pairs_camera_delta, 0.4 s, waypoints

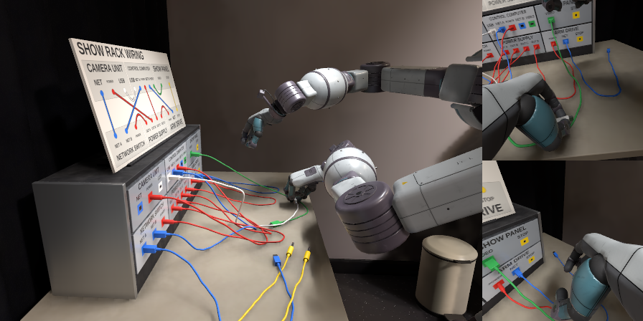R 17 -54 1241, -44 89 10, -28 -25 93, 21, tips 24 29 133, 25 87 135, 9 54 92. L 203 145 1220, -13 80 59, 99 4 16, 0, tips 27 -50 146, 25 -73 149, 8 -55 79. Base. Camera 1275, -1 -96 -26

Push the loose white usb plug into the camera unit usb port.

R: position x=+0 y=+0 z=+0 grip=+1 thumb thumb_x=+0 thumb_y=+0 thumb_z=+0 index index_x=+0 index_y=-1 index_z=+0 middle middle_x=+0 middle_y=+0 middle_z=+0 | L: position x=-14 y=-1 z=-4 rotation rx=-0.3 ry=+0.0 rz=+0.4 thumb thumb_x=-2 thumb_y=-7 thumb_z=-3 index index_x=+2 index_y=+14 index_z=-4 middle middle_x=+0 middle_y=+0 middle_z=+0 | base forward=+0 left=+0 turn_left=+0.0
